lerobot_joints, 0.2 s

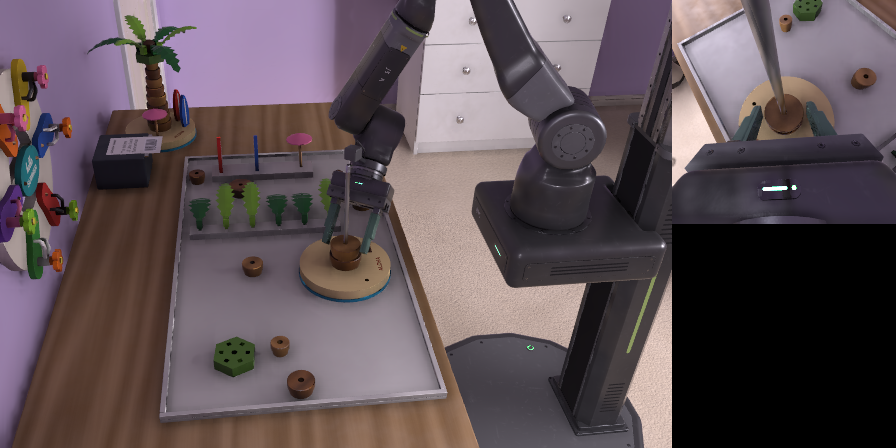R joints 10 43 108 78 42 43, 465 62 75, 35 61 -71, 86 -50 0, 63. Torso joints 436. Base. Camera 625 1091 838, -11 -81 -57, -99 12 2
{"j1.pos": 10.3, "j2.pos": 43.2, "j3.pos": 107.7, "j4.pos": 78.0, "j5.pos": 42.3, "j6.pos": 43.0, "grip.pos": 57, "t1.pos": 436.4, "forward.pos": 0.0, "left.pos": 0.0, "turn_left.pos": 0.0}

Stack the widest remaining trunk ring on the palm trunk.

{"j1.pos": 12.4, "j2.pos": 40.2, "j3.pos": 108.3, "j4.pos": 73.7, "j5.pos": 44.1, "j6.pos": 45.8, "grip.pos": 57, "t1.pos": 436.4, "forward.pos": -0.1, "left.pos": 0.1, "turn_left.pos": 0.0}
